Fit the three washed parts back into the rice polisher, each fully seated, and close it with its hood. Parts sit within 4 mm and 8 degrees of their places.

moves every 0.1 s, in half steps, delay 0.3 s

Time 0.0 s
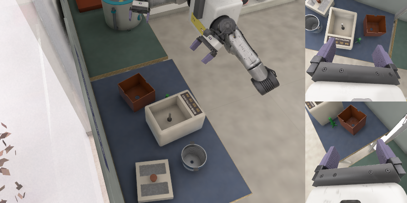C553 R472717561488551415401490508094e474752657 L549697464433566465455501589094e630716438

hold
R500496500 L500496500
R500482500e500482500 L500482500e500482500
R500466500e500466500 L500466500e500466500
R500452500e498454499 L500452500e500452500
R500448500e496452495 L500448500e500448500
R500452500e497454498 L500452500e500452500
R500460500e500460500 L500462500e500462500
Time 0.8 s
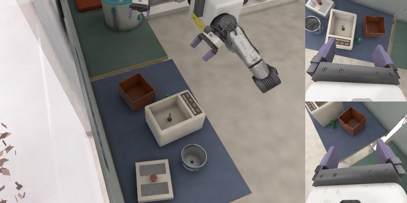C553 R472712561488551415401490508094e474748657 L549692464433566465455501589094e630712438

R500464500e502462501 L500464500e500464500
R500460500e502460501 L500460500e500460500
R500460500e502460501 L500460500e500460500
R500468500e504464505 L500468500e500468500
R500484500e504480505 L500482500
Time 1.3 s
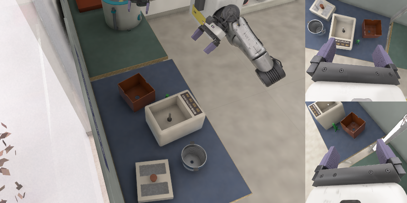C553 R472700561488551415401490508094e474737656 L549680464433566465455501589094e630700438

R500496500
hold
hold
hold
hold
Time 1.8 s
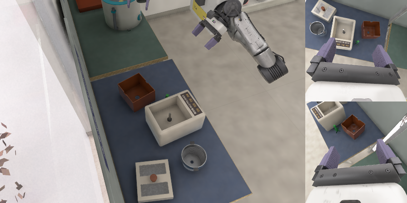C553 R472695561488551415401490508094e474730657 L549675464433566465455501589094e630693438

L500500500 B500504500
B500513500
B500525500
B500538500
B500548500
B500556500
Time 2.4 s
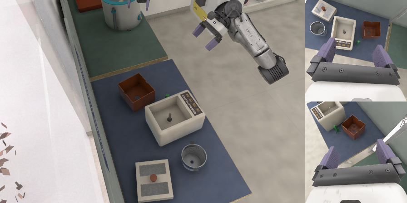C553 R473694559488551415401489508094e475730655 L550675462433566466455501589094e631693436

B501562500
B501565500
B500566500
B500565500
B500562500
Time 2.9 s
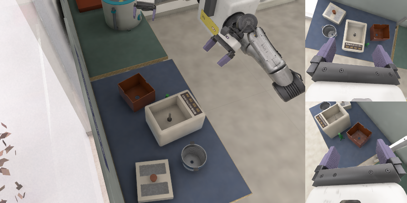C553 R483694532488551415401490508094e484730631 L561675435433566465455501589094e640693412

B500557500
B500548500
B500538500
B501527500
B501515500
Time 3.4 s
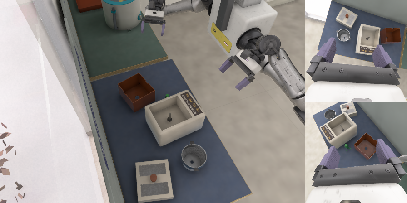C553 R496694501488551415401490508094e496730600 L573674404433566465455501589094e652693381

hold
hold
hold
hold
hold
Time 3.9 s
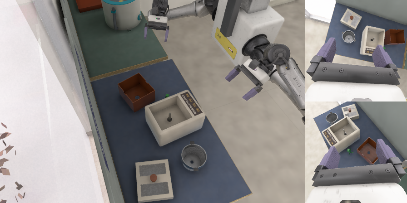C553 R499694492488551415401490508094e501730588 L576674395433566465455501589094e657693369

hold
hold
hold
hold
R487500499501504498460 L494500490500498500460
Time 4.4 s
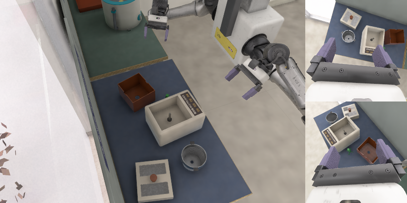C553 R499694492488551415401490508094e501730588 L576674395433566465455501589094e657693369

R470500499503508499460 L486500476501496498460
R443502494505514499460 L475502453502492497460
R419506492509522496500 L465504433502488497500
R405516492513528494460 L459518420503484495460
R400528492513532494460 L456534416504482493460
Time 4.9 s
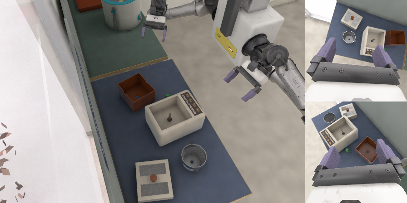C553 R495694492485552416401490512093e500729588 L574674392434566464453501588094e657693369

R411548494514534492463 L462560427504480493460
R423566496514534492500 L471580439504478493500
R440586499512534491500 L482596459506480494500
R455600501511534490500 L489604475505482496500
R468608502511532490500 L493608484505484496500
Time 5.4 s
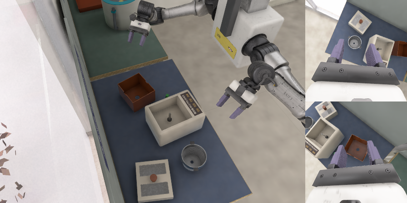C553 R471702490468563429407494537049e498726584 L564684372444571457440501580052e656692369

R476610502511530490500 L495608488505484496500
R477612500509530489500 L495608488505484496500e506524506
R478610501508530491500 L496608486505484496500e504510505
R478606501508528491500 L496608486505484496500
R481600500506526490500 L495606488505484496500
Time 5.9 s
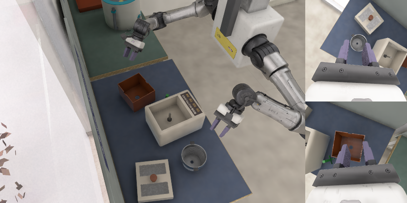C553 R460729490456573447421497561034e502734583 L561712366455576453428500569035e657702370

R483586502506524490500 L495606488505484496500
R486568501505518491500 L495606488506484497500
R491544499503512495500 L495602488506484497500e443394483
R495528501501508498500 L496594486506486497500e420398486
R497512501 L495582492506488497500e423436489
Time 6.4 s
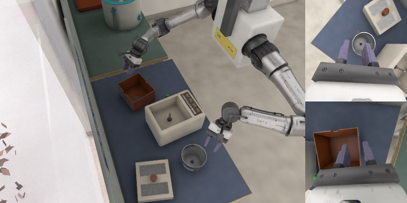C553 R455755491452580463438499578034e507744580 L560741362465579450418500558035e656700369

L496564495505490499500e434472494
L497544498503492499500e456490495
L499526497
L501512498
hold
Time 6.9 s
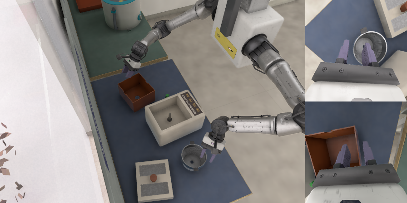C553 R454760491452581466441500581034e508747578 L559762360473583451412500548035e639680366

hold
hold
R500508500
R500518500 L500500500
R500534500
R500544500499500497500
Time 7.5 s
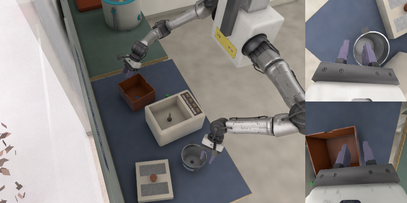C553 R454760491452581466441500581034e508746578 L559765360473583450412500547035e636680366

R502546501
R502540501
R502532501
R500520500
hold
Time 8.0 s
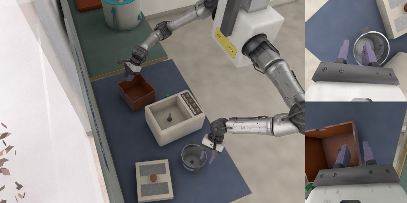C553 R454770491453581465441501581034e511749578 L559765360473583450412500547035e636680366

R500502500
hold
hold
R500500500500500500466
hold
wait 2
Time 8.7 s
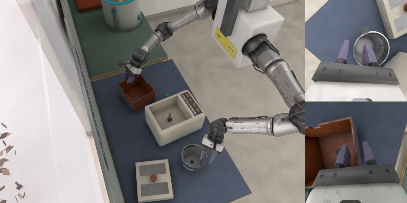C553 R454774491453581465441501581034e512751579 L559765360473583450412500547035e636680366

hold
hold
hold
hold
hold
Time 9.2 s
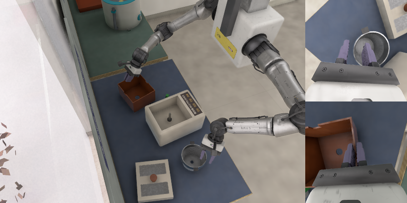C553 R454774491453581465441501581004e512751579 L559765360473583450412500547035e636680366

hold
R500494500
R500480500e499500497
R502460497500498500500
R503442490498492499500
R505422487497482501500
R507410483498472499500
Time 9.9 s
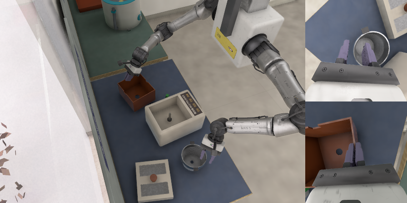C553 R454771491453581466441500581003e512751578 L559765360473583450412500547035e636680366

R512400479498466499500
R514394473498462499500
R520398463497462501500
R527408451500464500500
R535426441500464500500
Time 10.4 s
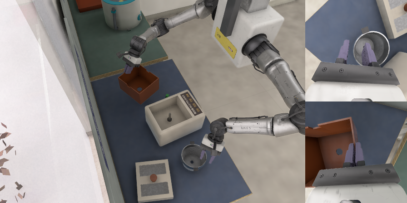C553 R457749487462581456424500565003e505742577 L559765360473583450412500547035e636680366

R538442432498462499500
R542462425498462499500
R547472416498462499500
R551484409498462499500
R555492403498464499500e508490416
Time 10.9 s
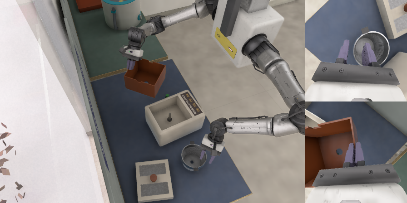C553 R465729472479581445406500535003e498731567 L559765360473583450412500547035e636680366

R557498399500464500500e513490410
R557502399500464500500
R557502399498464499500
R556506401499464497500
R555506403499464497500
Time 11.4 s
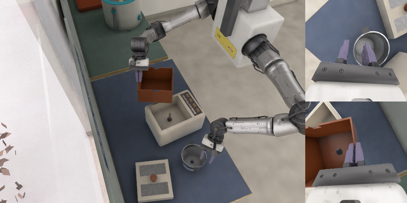C553 R479727447499581442400499501003e499726547 L559765360473583450412500547035e636680366

R554508404500466500500
R551508414500468500500
R542508429500474500500
R529506450501482498500
R518504469501488498500
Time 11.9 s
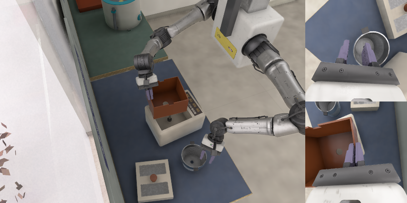C553 R494729421518581444405499469003e506719523 L559765360473583450412500547035e636680366

R510500483
R503498495498498499500
R500498500
R497500501501500498500
hold
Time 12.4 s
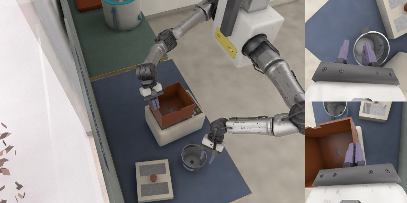C553 R500730410525581447410499456003e513714510 L559765360473583450412500547035e636680366

R500498500
R500502500501500498500
R499512502502500497500
R500518500
R500522500
